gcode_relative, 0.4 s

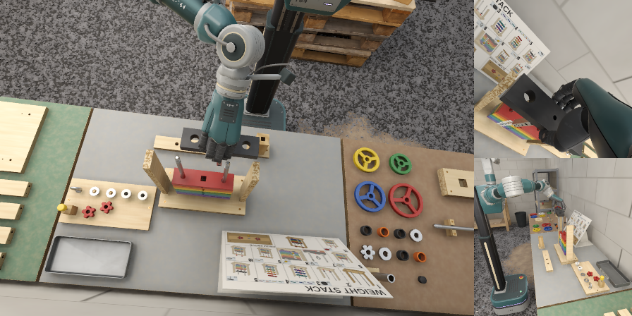R 552 -201 381, 0 -16 -99, 100 2 0, 44, tips 16 18 125, 21 76 126, 4 76 126, -12 76 122, -27 73 110. Base. Camera 791 -202 933, -35 7 -93, -8 99 10

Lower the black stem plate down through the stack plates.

G91 G1 X32.3 Y-31.8 Z-3.9 A0.0 B0.0 C0.0 S28.5
